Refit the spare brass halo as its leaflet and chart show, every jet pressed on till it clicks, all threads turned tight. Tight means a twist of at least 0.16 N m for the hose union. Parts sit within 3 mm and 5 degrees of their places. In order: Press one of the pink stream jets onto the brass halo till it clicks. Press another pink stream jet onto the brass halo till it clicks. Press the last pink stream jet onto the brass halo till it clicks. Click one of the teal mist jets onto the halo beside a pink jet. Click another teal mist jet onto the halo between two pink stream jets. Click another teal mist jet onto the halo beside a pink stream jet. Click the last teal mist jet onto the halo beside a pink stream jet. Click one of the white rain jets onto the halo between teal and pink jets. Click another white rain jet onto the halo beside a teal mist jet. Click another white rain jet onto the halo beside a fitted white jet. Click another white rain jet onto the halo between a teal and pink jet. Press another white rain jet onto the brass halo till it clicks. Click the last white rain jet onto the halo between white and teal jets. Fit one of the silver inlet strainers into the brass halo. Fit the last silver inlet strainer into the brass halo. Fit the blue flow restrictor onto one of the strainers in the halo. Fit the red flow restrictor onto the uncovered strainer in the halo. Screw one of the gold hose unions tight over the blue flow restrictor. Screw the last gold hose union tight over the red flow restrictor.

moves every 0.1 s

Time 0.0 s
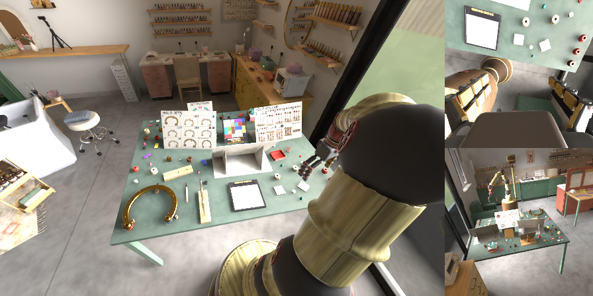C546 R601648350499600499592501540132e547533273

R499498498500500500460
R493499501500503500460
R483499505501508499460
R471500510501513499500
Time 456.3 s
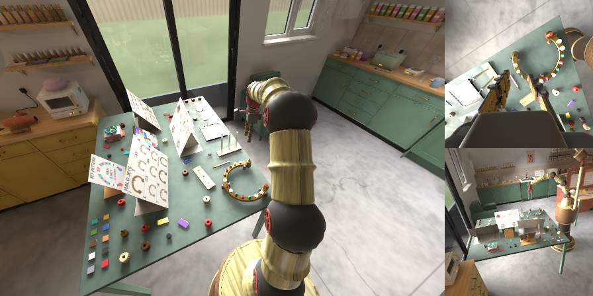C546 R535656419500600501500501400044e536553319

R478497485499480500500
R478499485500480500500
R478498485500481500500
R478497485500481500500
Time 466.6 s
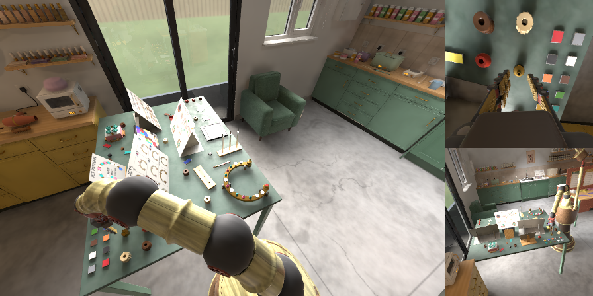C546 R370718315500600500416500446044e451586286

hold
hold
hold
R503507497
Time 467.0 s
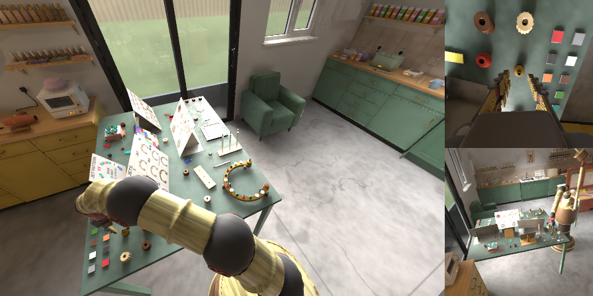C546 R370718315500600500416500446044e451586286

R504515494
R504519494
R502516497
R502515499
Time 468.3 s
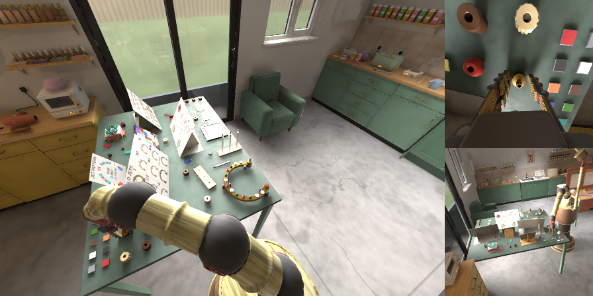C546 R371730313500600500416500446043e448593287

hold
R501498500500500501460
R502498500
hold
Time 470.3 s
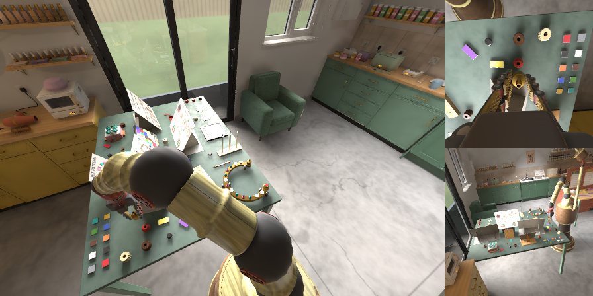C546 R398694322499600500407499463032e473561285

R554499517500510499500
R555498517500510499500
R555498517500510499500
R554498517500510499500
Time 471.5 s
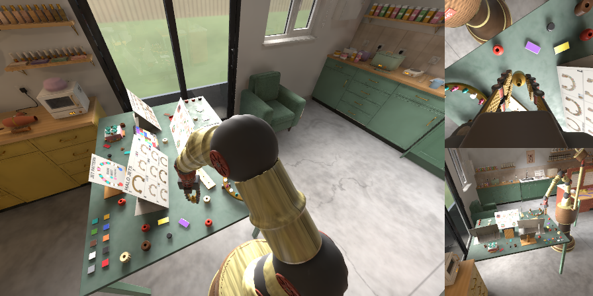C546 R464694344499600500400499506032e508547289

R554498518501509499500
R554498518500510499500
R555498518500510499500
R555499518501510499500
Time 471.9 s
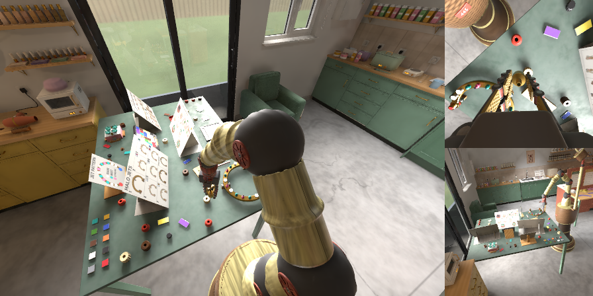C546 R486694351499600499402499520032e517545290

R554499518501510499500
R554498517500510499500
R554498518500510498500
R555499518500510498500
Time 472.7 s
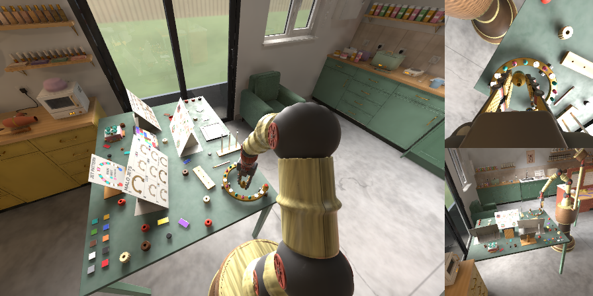C546 R530694365499600500412499547032e533546295

R554499518500510498500
R554498518500510499500
R554498518500510499500
R554499518501510499500
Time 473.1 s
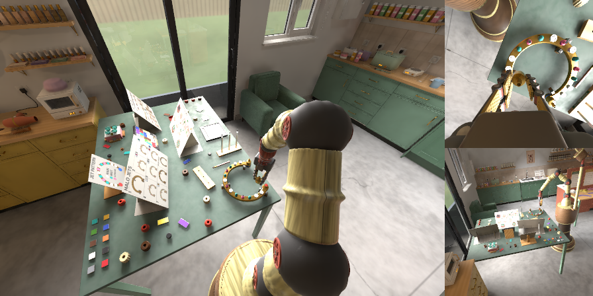C546 R550694372499600500419499558032e542548301

R552503517501510499500
R541511513500508499500
R522523507
R507528503
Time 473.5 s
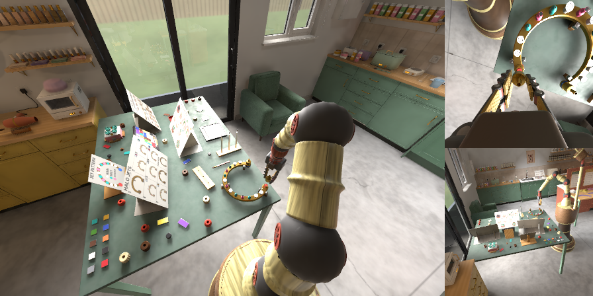C546 R566701377499600499426500567032e549553308

R500522500
R499513499501500499500
R499507499
R499503499
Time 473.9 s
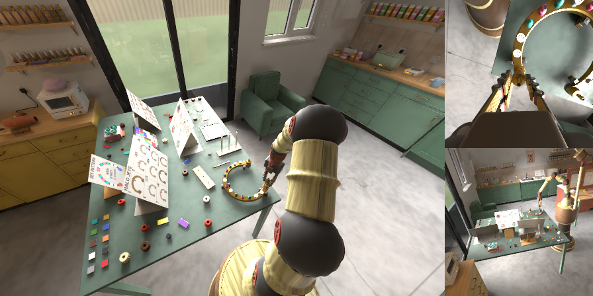C546 R566707377500600500426500567032e550557312

R500500500
hold
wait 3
R499498498
R498499498
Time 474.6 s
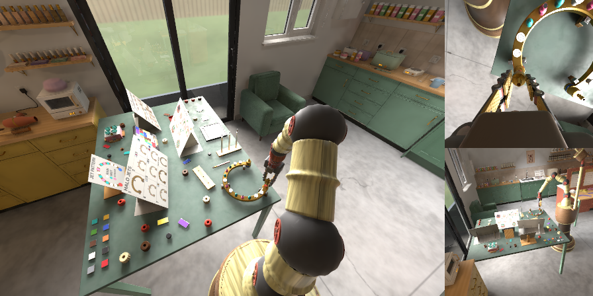C546 R566707377500600500426500567032e550557312

R497499498
hold
hold
hold
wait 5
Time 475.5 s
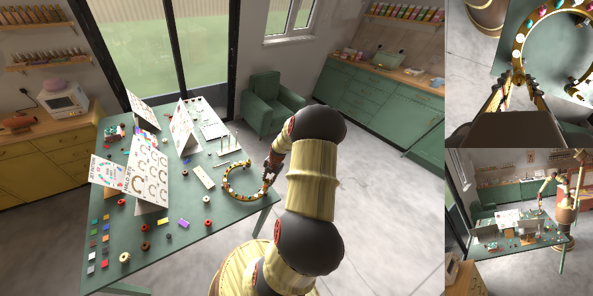C546 R566708377500600500426500567032e550557313

R500505499
R501512500
R501514500
R500510500
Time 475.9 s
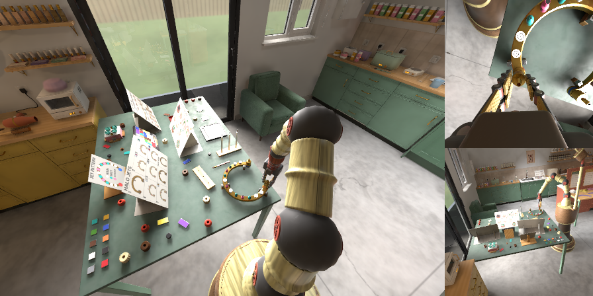C546 R566713378500600500426500567032e551560315

R499506499
R499503498
R499502498
R500502498
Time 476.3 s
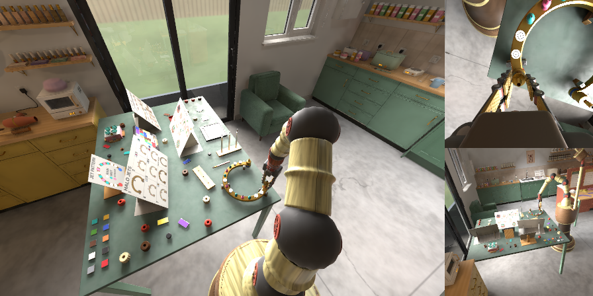C546 R566715378500600500426500567032e551561317

R500501499
hold
hold
R499498498
hold
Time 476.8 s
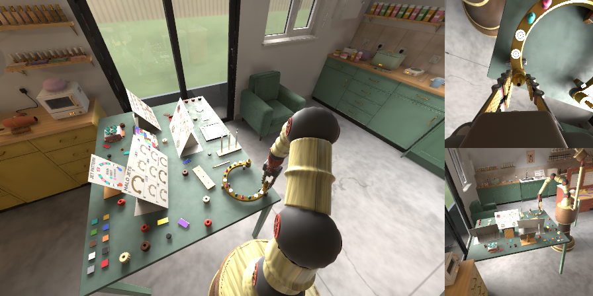C546 R566716378500600500426500567032e551561317

hold
R500501499
R500503499
R499504499
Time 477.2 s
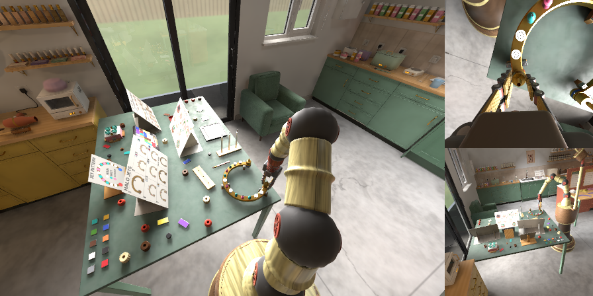C546 R566717378500600500426500567032e551562318

R499503499
hold
R499501499
hold
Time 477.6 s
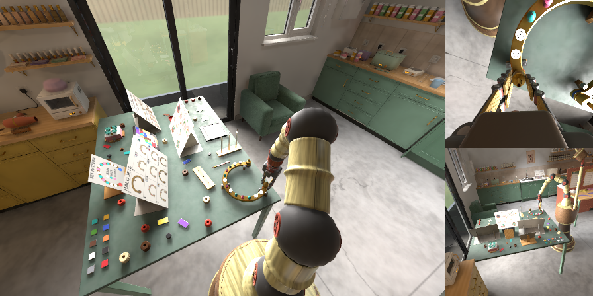C546 R566717378500600500426500567032e551563319

hold
R499501499500522500500
R499501499500544500500
R499501499500554500500
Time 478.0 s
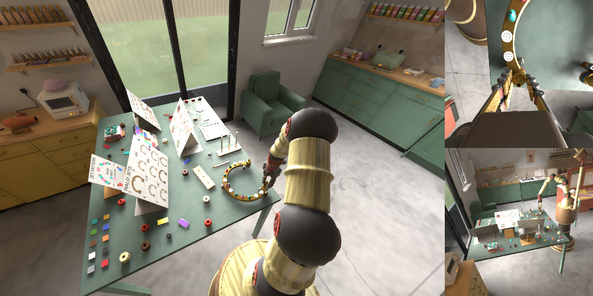C546 R566717378500600500449500586032e551563319

R499501498500554500500
R499501498501555500500
R499501498501555500500
R499501498501555501500
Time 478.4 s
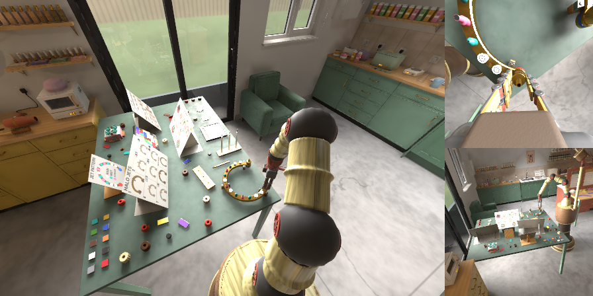C546 R566717378500600500524500597032e551563319

R499501498501555501500
R499501498501555501500
R499501498500555500500
R499501497500555500500
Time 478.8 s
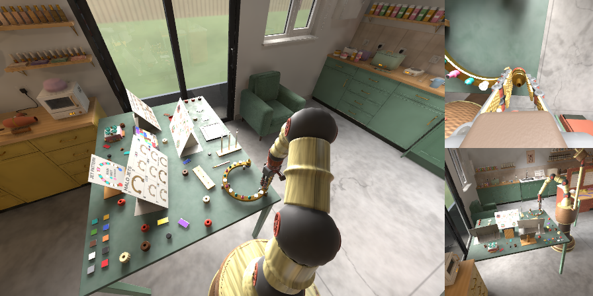C546 R566718378500600500591500542032e551563319

R499501497501555501500
R499501497501555501500
R498501497500555501500
R498501497500554501500
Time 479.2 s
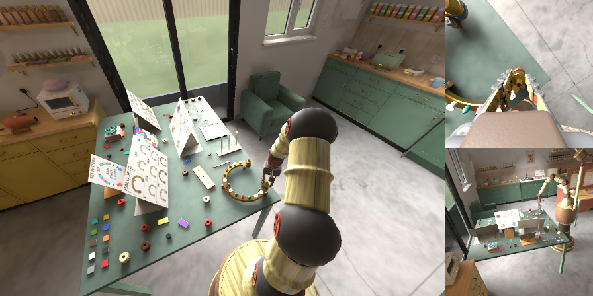C546 R566718378500600500597500475032e551563319

R498501497500554501500
R498501497500555501500
R498501498500555501500
R498501498501555501500
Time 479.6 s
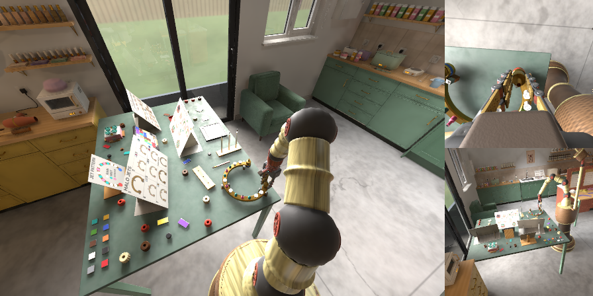C546 R566718378501600500551499414032e551563319

R498501498501555501500
R498501498501555501500
R498501498501555501500
R498501498501555501500
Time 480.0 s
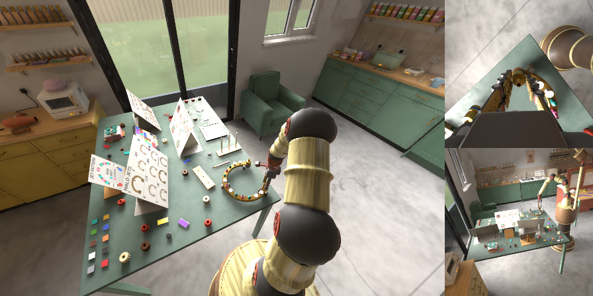C546 R566718378501600499466499406032e551563319

R498501498502555501500
R498501499502555501500
R498500499501555500500
R498500499501555500500
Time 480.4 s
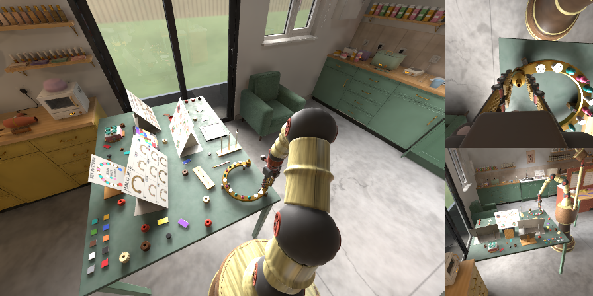C546 R566718378500600499409500458032e551563319

R498500499501551500500
R498500499501533500500
hold
hold
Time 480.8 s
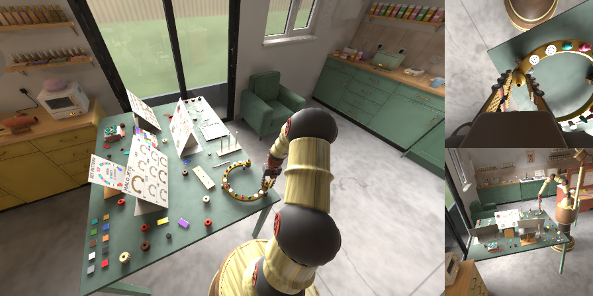C546 R566718378500600500400500495032e551563319

hold
R498500499500501500511
hold
R498500499501500500500
hold
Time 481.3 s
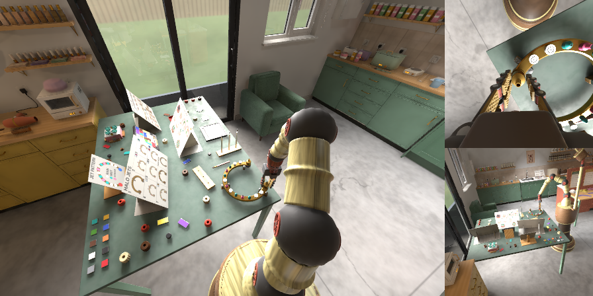C546 R566718378500600500400500496039e551563319

hold
hold
R501498498500488500500
R500499498500466500500
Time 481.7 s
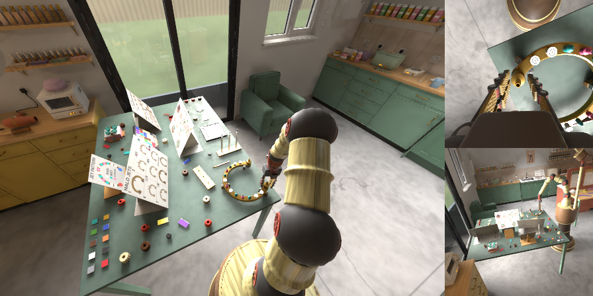C546 R566718378500600500401500483043e552563319

R500499499500450499500
R499499499500445499500
R499498499500445500500
R500498499500444500500
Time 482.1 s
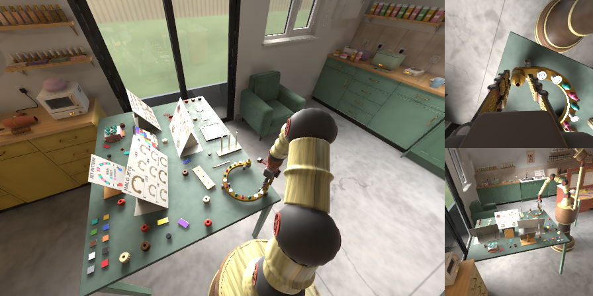C546 R566718378500600500443500418043e552563319

R500498499500444500500
R500498498500444499500
R499498498500444499500
R499498499500444500500
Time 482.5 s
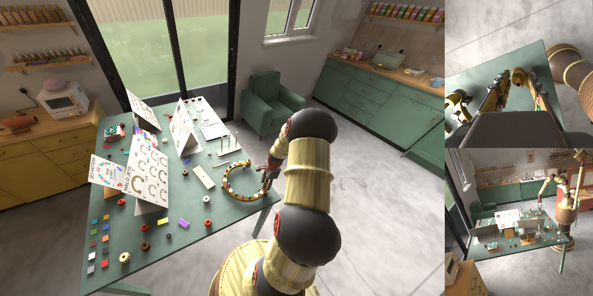C546 R566718378500600500521500402043e551563319

R500498499500444500500
R500499499500444500500
R500499498500444499500
R500498499500445499500
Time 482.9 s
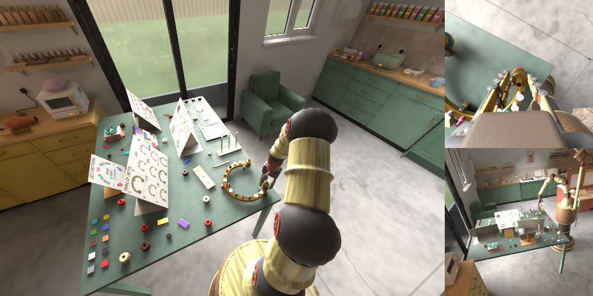C546 R566719378500600500580500439043e552563319

R499498499500445500500
R499498499500444500500
R500499498500444499500
R500498499500444499500
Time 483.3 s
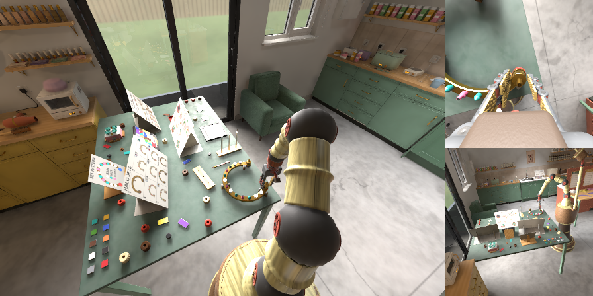C546 R566718378500600500599500516043e552563319

R499498499500444500500
R499498499500444500500
R500499498500444500500
R500498499500444499500
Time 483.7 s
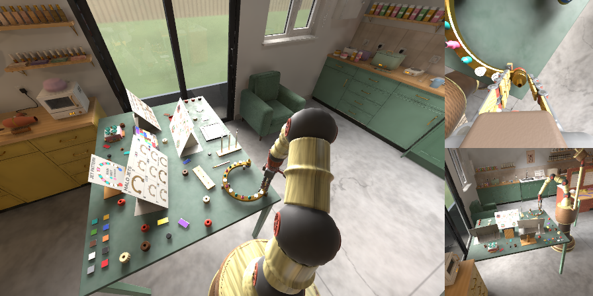C546 R566718378500600500556500583043e552563319

R500498499500444499500
R499498499500445500500
R499499498500445500500
R500498499501444500500
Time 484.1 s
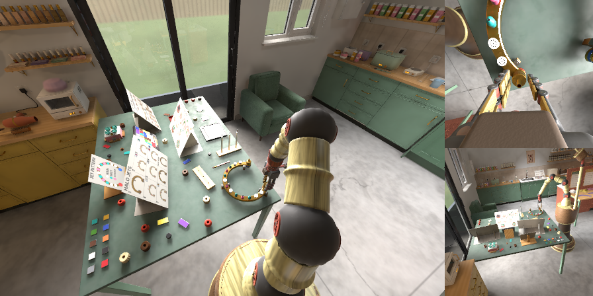C546 R566718378500600500469500595043e552563319

R500498499501444500500
R499498499500444500500
R499499498500456499500
R499498499500478499500
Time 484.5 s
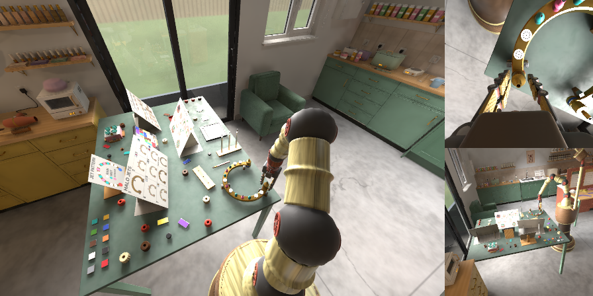C546 R566719378500600500416500554043e552563319

R500498499500494500500
R500498499
R500499498500501500460
R499498498500501500460
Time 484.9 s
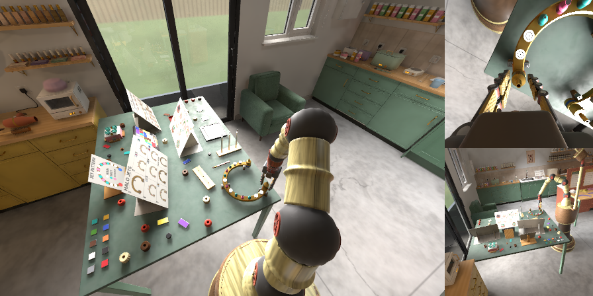C546 R566718378500600500415500553043e552563319

R499498499500500500460
hold
hold
R500498499501500500460
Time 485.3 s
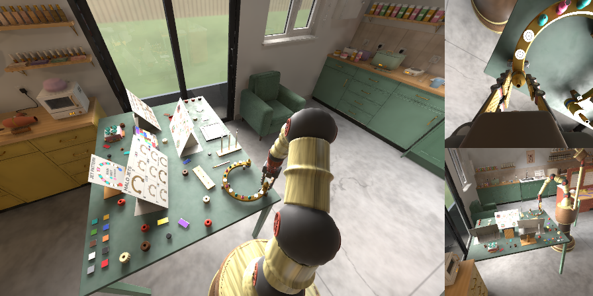C546 R566718378500600500415500552033e552563319

hold
R499498499
hold
hold
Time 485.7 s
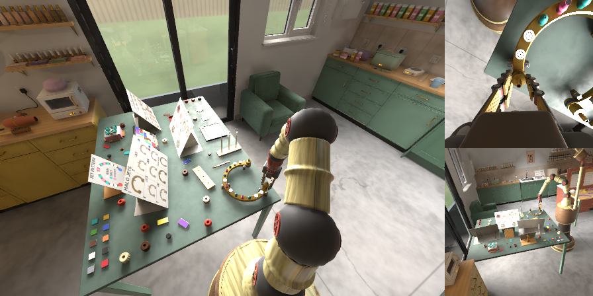C546 R566718378500600500415500552032e551563319

hold
hold
R499498499500512500500
R499498499500534500500
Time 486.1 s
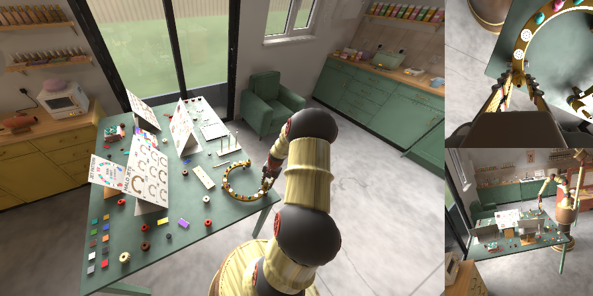C546 R566718378500600500418500557032e551563319

R499498499500550500500
R499498499500555500500
R499498499500556501500
R499498498500556501500
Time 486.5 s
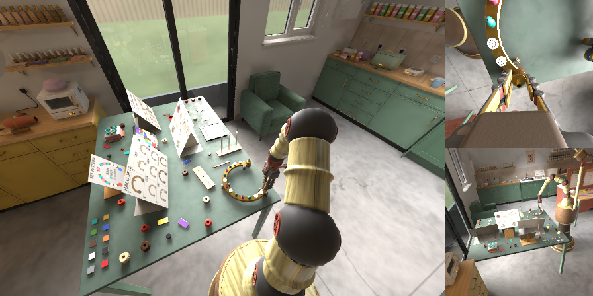C546 R566718378500600500490500600032e551563319

R499498498500556501500
R499498498500556501500
R499498498500556501500
R499498498500556501500
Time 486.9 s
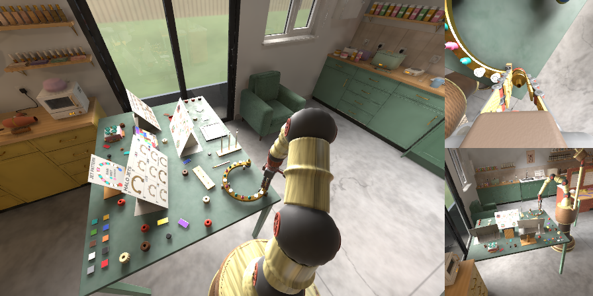C546 R566719378500600500565500576032e551563319

R499498497500556501500
R499498497500556501500
R499498497500556501500
R499498497500556501500
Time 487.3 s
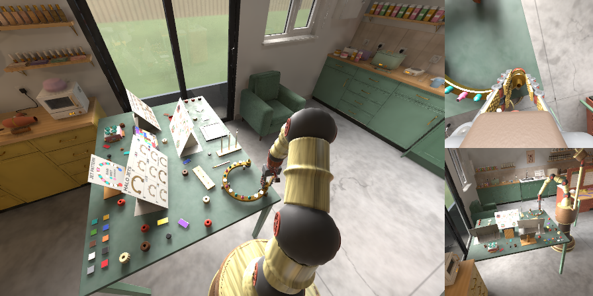C546 R566719378500600500599500515032e551563319

R498498497501556501500
R498498497501556501500
R498498497500556501500
R498498497500556501500
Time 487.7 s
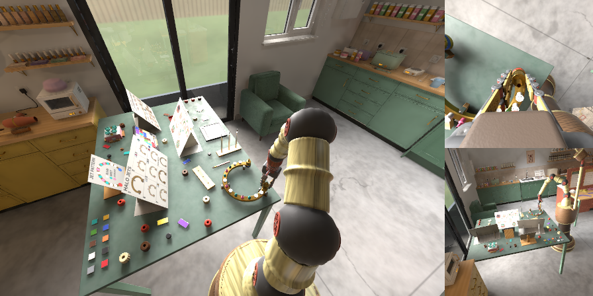C546 R566719378501600500572499431032e551563319

R498498497501557501500
R498498498501557502500
R498498498501556502500
R497498498501556501500
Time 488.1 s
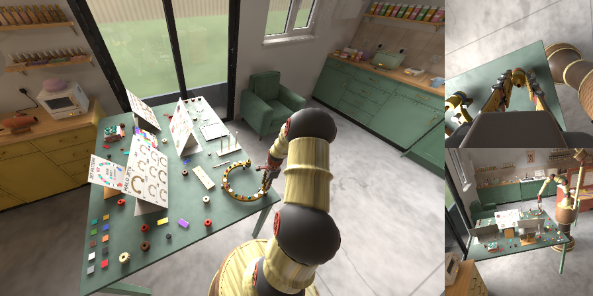C546 R566719378501600499499499400032e551563319

R497498498502556501500
R497498498502556501500
R498498499502556501500
R498498499502556500500
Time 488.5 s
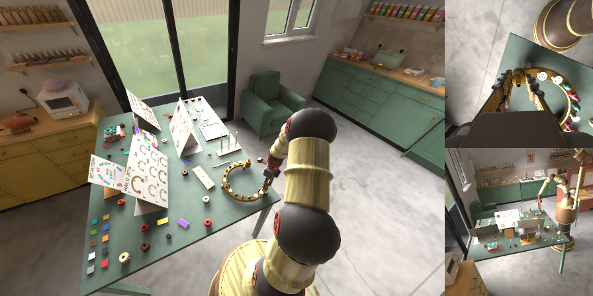C546 R566719377500600499434499425032e551564319

R498498499502556500500
R498498499501556500500
R498498499501544500500
R498498499501522500500
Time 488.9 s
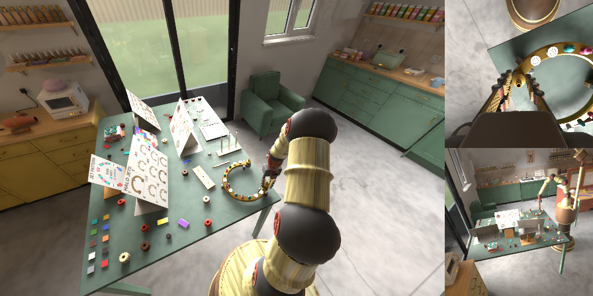C546 R566719378500600499400499494032e551564319

hold
hold
R498498499501500500511
hold
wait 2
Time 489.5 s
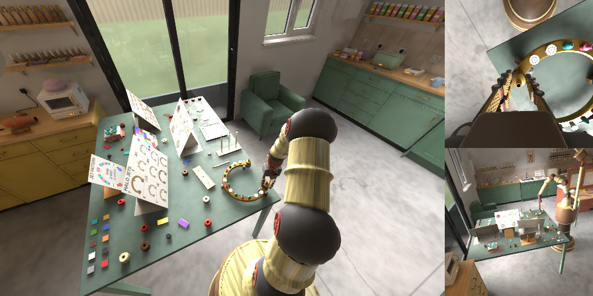C546 R566719378499600499400499496034e551564319

R499498499
hold
R501498499500496500500
R500498499500477499500
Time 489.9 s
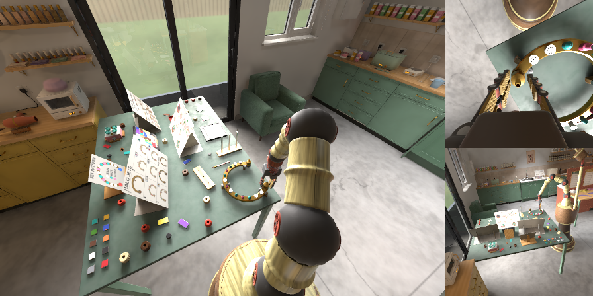C546 R566719378499600500400499496043e552563319

R500498499500457499500
R499498498500447500500
R500498498500444500500
R500499498500444500500
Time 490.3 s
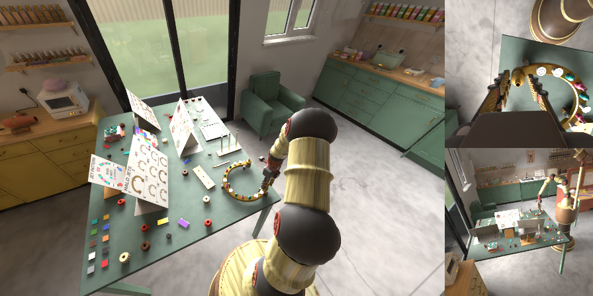C546 R566719378500600500427500431043e552563319

R499499499500444500500
R499498499500444500500
R500498499500444500500
R500498499500444500500
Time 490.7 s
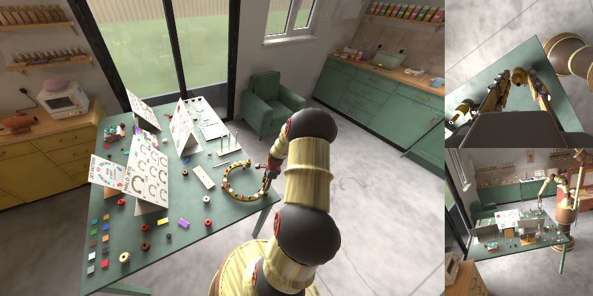C546 R566719378500600500500500400043e552563319

R500498499500444500500
R499498499501444499500
R499498498501444499500
R499499498500445500500
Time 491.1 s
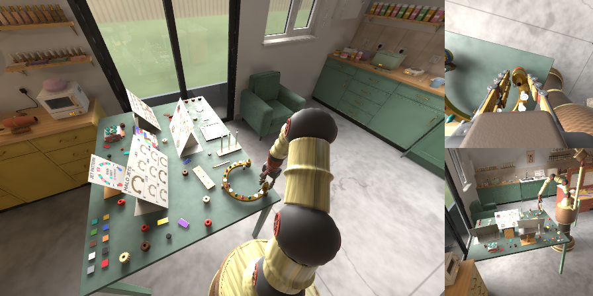C546 R566719378500600500573500432043e551563319

R500499499500445500500
R500499499500444499500
R500498499500444499500
R499498499500444499500
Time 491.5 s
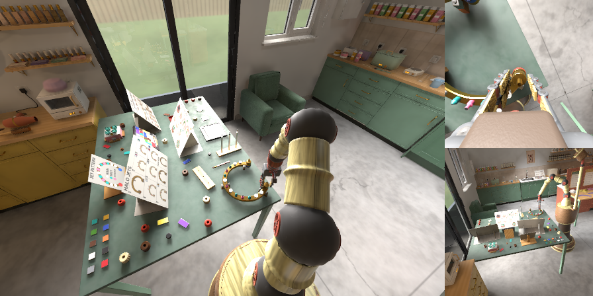C546 R566719378500600500600500495043e551563319

R500498499500444500500
R500498498500444500500
R500498499500444500500
R499498499500444499500
